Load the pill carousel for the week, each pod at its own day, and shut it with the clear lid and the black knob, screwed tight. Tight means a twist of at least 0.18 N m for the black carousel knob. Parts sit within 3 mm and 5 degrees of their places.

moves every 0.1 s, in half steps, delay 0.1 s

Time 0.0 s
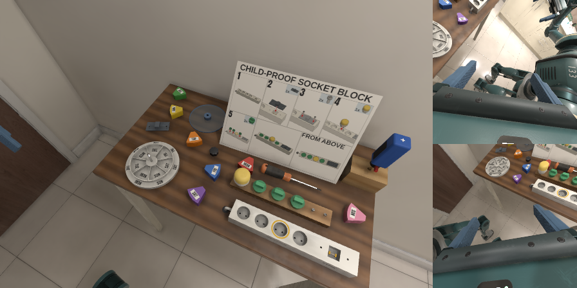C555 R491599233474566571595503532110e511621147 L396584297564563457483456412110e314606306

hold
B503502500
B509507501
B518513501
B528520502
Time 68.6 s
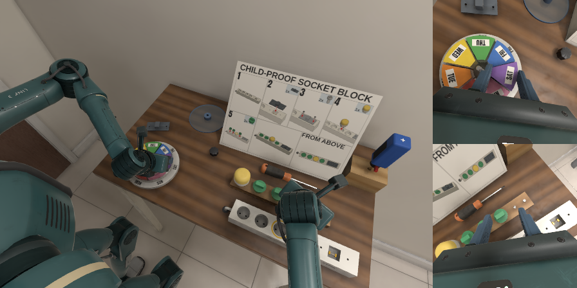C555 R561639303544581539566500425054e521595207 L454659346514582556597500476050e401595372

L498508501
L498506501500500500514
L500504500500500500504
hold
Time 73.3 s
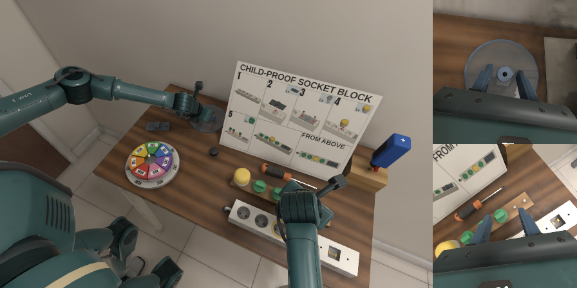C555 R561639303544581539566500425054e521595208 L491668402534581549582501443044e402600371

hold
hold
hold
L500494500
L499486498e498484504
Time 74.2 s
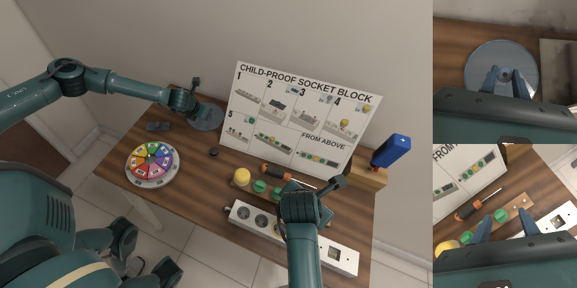C555 R561639303544581539566500425054e521595208 L487659398534580549582501442029e397593375

L446446438
L440450432
L435458428
L434464427e463472514
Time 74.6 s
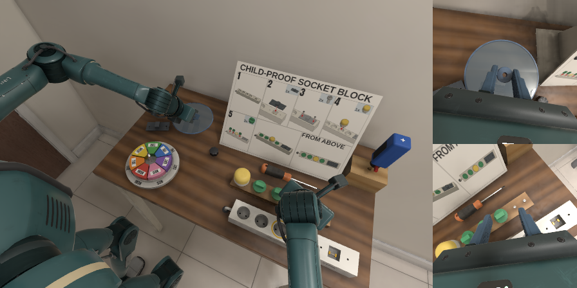C555 R561639303544581539566500425054e521595207 L476650386534580549582500442029e389587379

L433472425e466476511
L431476423e476478507
L430482422e479486505
Re500504500 L430488422500500500500e487492502
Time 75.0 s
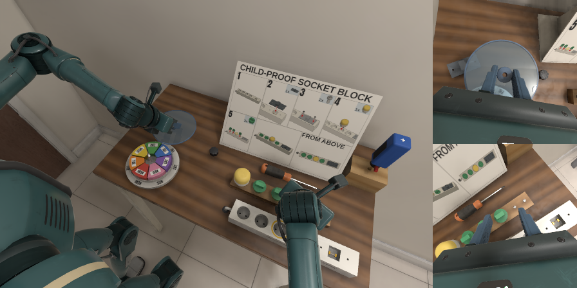C555 R561639303544581539566500425054e521595208 L460643368534580549582500442029e381581382

L430502422e494504502
L437508427e506506498
L445522439e512514496
L461526454
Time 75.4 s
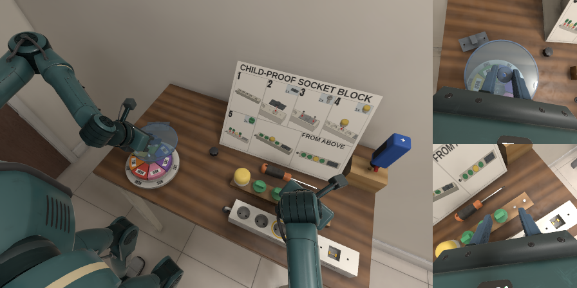C555 R561639303544581539566500425054e521595207 L446644353534580549582500442029e380582382

L475522471
L489514488
L497508495
hold
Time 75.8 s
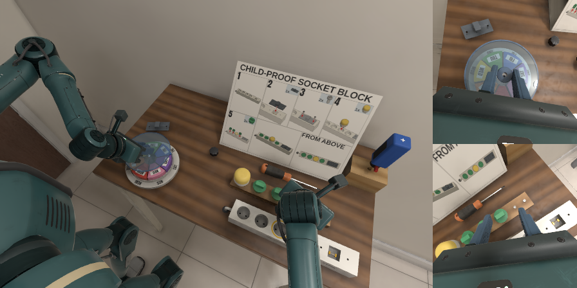C555 R561639303544581539566500425054e521595208 L443648349534581549582500443029e382585382

hold
hold
L500500500500500500490
L499502498499500498500
L499504498
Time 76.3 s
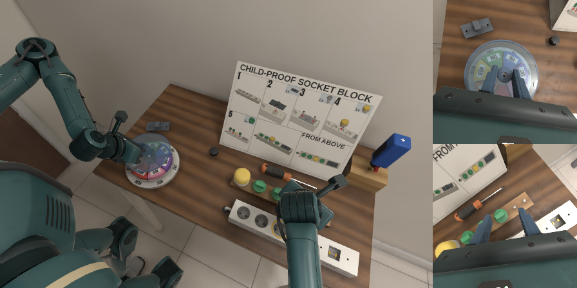C555 R561639303544581539566500425054e521595208 L443648349534581548582500443029e382585382

L500506500
L500508500
L500510500
L500510500
